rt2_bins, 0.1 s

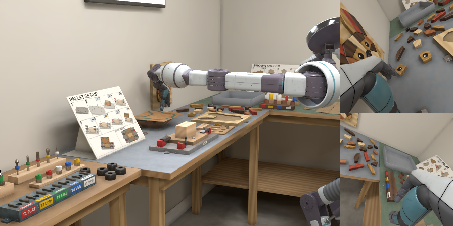R 570 -333 223, -1 0 -100, 100 -1 -1, 14, tips 22 34 153, 23 82 155, 8 55 93. L 993 482 75, 0 0 -100, -68 74 0, 119, tips 21 14 152, 34 -130 154, 9 -130 154. Base. Camera -1341 2061 555, 81 -56 -18, -57 -82 -1

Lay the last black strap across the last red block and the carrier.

0 128 128 128 128 128 128 225 128 128 128 128 128 128 128 128 128 128 128 128 128 128 128 0 128 128 128 128 128 128 128 128 128 128 128 128
